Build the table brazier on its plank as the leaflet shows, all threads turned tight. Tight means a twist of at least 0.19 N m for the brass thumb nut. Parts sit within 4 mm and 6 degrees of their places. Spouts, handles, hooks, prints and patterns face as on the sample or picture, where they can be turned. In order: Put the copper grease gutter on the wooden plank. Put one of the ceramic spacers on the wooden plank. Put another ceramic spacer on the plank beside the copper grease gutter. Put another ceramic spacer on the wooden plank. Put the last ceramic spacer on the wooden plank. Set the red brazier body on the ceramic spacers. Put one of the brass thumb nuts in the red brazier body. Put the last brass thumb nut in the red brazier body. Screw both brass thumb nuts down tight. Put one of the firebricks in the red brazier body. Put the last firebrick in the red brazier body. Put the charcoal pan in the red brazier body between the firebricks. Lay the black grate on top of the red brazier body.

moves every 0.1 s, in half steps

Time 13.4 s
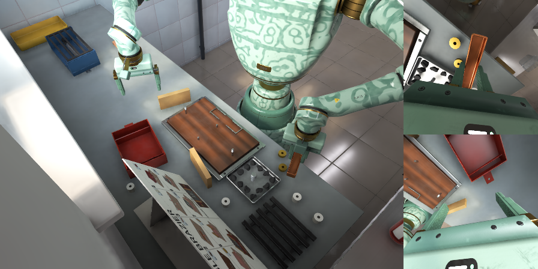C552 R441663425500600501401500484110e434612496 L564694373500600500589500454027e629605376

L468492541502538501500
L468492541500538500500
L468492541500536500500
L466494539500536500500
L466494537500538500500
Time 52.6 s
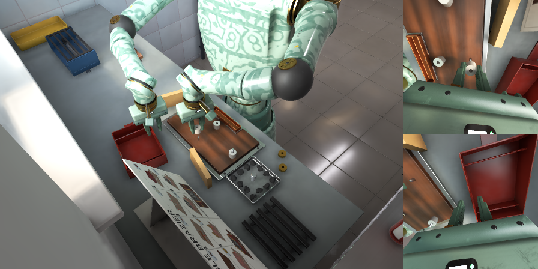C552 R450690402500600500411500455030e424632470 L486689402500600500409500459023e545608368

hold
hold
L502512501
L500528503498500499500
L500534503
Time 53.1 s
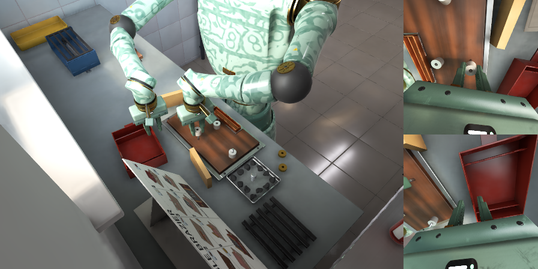C552 R450690402500600500411500455030e424632470 L486694402500600500409500459023e544610368

L502530501
L500520500
L500512500
L500508500
L502506501
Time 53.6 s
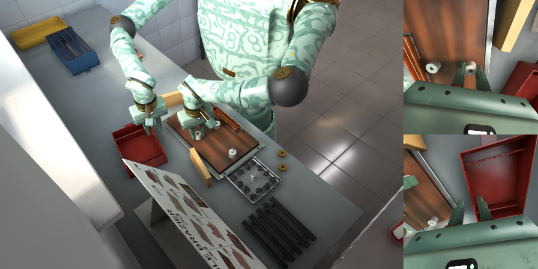C552 R450690402500600500411500455030e424632470 L486698402500600500409500459023e544614369

L502506501
L502506501
hold
hold
hold
R501514498 L502504501
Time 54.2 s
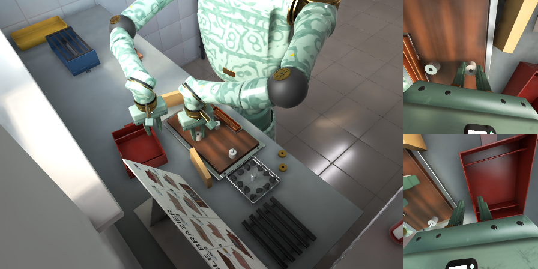C552 R450690402500600500411500455030e424632470 L486699402500600500409500459023e544615369

R504530495498500499500 L500510500
R502536497 L500512500
R500534500 L500508500500500500513
R502536501
R500536500 L502502501
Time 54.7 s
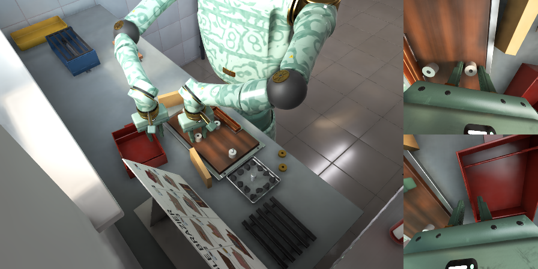C552 R450699402501600500411501455030e427637470 L486702402500600500409500459036e544616369

R500532500
R502524501
R502514501
hold
hold
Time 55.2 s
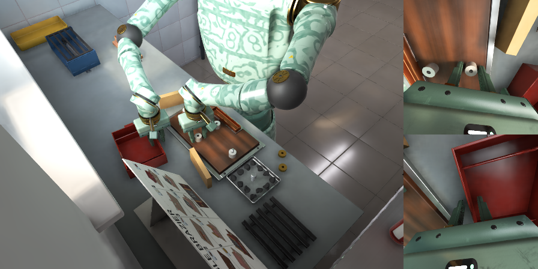C552 R450705401501600500411501455030e428640470 L486702402500600500409500459036e544616369

R500498500500498500470
hold
hold
hold
L500496500
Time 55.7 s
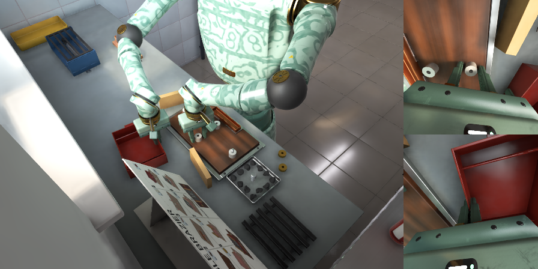C552 R450705401501600500411501454003e429640470 L486702402500600500409500459036e544616369

L500480500
R500496503 L506462499
R502478501 L531456486
R503458502 L562462473
R517438514 L583468463500498500500
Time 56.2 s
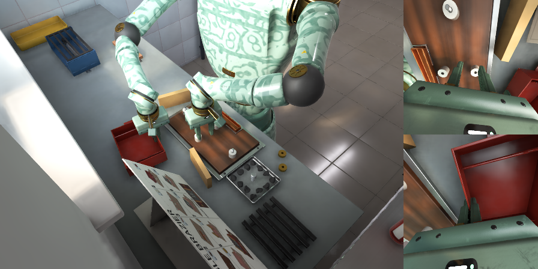C552 R451700402502600501411502455003e427638470 L495693398500600500409500459036e551610366

R535426530 L594472462
R557430540498496503500 L597474462
R576440542499494502500 L598476460
R591454536499492502500 L599480459
R598464531499492502500 L599482459
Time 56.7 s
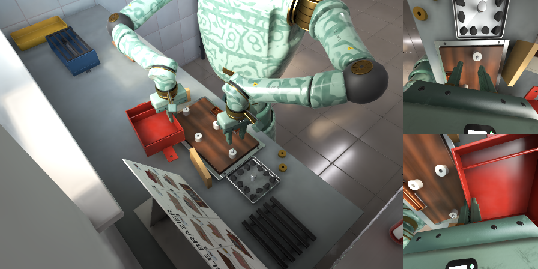C552 R469685412501600500412501452003e423630470 L520686387499600500409500458036e580605361

R604472526499490502500 L598482457
R605476522499488502500e538494456 L599484456
R609484517499486502500e547500450 L599488456
R608490515497486500500e554498448 L596490456
R601500514497486500500e557500454 L592494455
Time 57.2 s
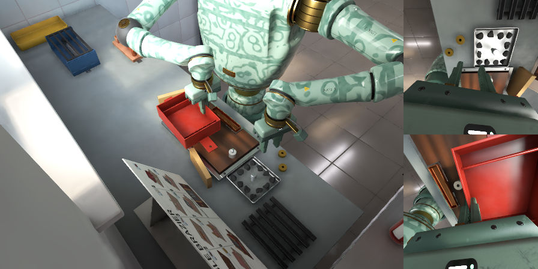C552 R497682418502600501418502443003e434629459 L545683374499600500409499458036e612605370

R588506514499486502500 L584496462498502499500
R565510511499490502500 L565500473
R539508508498494503500 L539502483
R518502504496496502500 L517502491
hold
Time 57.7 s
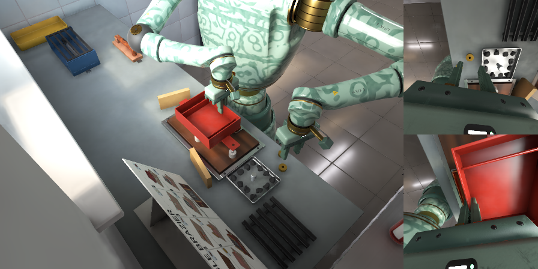C552 R509685420502600500423502437003e444631452 L557683369499600500409499459036e626607379

hold
hold
R499510502498500506500
R499522502499500507500
R499518502
